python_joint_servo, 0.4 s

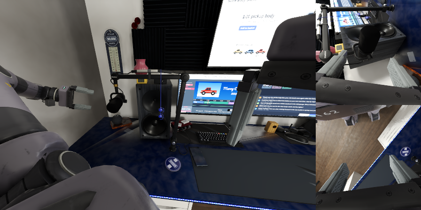R joints 144 1 -92 80 -37 98 -98, 276 43 1260, 0 0 -100, 0 100 0, 94. L joints 31 130 -97 62 -139 -88 -40, 171 720 1155, 91 -22 -35, -26 35 -90, 94. Torso joints 392. Camera 117 72 1353, 58 71 -39, 77 -63 0
right.servo_j([2.511, 0.017, -1.597, 1.397, -0.638, 1.709, -1.707])
right.gripper.move(0.094)
left.servo_j([0.534, 2.262, -1.687, 1.089, -2.423, -1.542, -0.692])
left.gripper.move(0.094)
torso.move(0.392)

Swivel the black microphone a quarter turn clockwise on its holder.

left.servo_j([0.534, 2.260, -1.688, 1.090, -2.423, -1.540, -0.694])
